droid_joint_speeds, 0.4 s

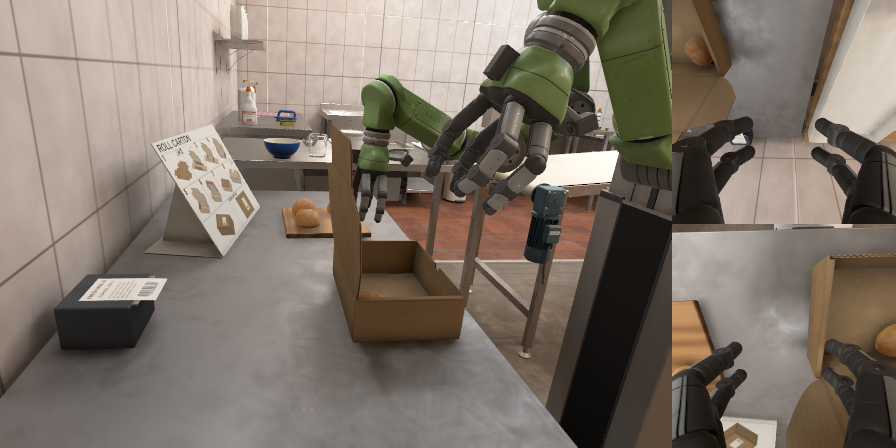R joints -2 -16 63 70 122 147 33, 492 -182 119, 8 1 -100, 0 100 1, 92, tips 18 -54 146, 18 54 147, -18 54 147, -18 -54 147. L joints 23 -29 93 71 64 -138 -54, 504 326 302, 49 0 -87, 0 100 0, 66, tips 19 41 143, 18 -41 143, -18 -41 143, -18 41 143. Torso joints 749. Base. Camera 702 749 404, -14 -93 -33, -99 13 5

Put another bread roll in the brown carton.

[0.48, 0.40, -0.24, -0.27, 0.18, -0.21, -0.23, 0.27, 0.000, 0.000, 0.000, 0.000, 0.000, 0.000, 0.000, 0.000, 0.000, 0.000, 0.000, 0.000, 0.00, 0.00, 0.00, 0.00, 0.00, 0.00, 0.00, 0.48, 0.000, 0.000, 0.000, 0.000, 0.000, 0.000, 0.000, 0.000, 0.000, 0.000, 0.000, 0.000, 0.000, 0.000, 0.000, 0.000]
